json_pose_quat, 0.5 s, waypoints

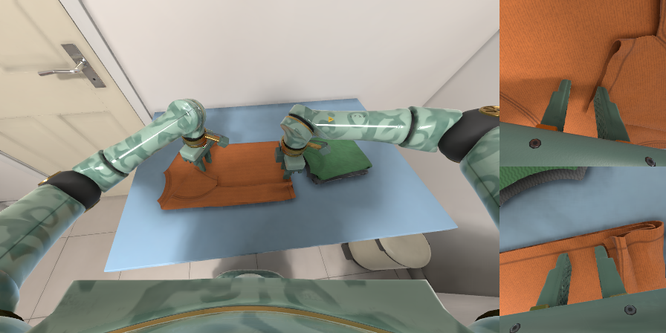R 462 -121 28, 1 -1 -100, -100 -9 -1, 29. L 495 155 25, -1 0 -100, -91 41 1, 28. Base. Head 0 56. Camera 160 0 506, 56 0 -83, 0 -100 0
{"right": {"position": [0.462, -0.121, 0.028], "rotation": [0.000, -0.737, 0.675, -0.006], "gripper": 0.029}, "left": {"position": [0.495, 0.155, 0.025], "rotation": [0.002, 0.542, -0.841, -0.003], "gripper": 0.028}, "base": [0.000, 0.000, 0.000], "head": [0.000, 0.977]}

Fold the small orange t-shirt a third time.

{"right": {"position": [0.497, -0.118, 0.049], "gripper": 0.033}, "left": {"position": [0.534, 0.161, 0.049], "rotation": [-0.001, 0.533, -0.846, -0.002], "gripper": 0.033}, "head": [0.002, 0.978]}
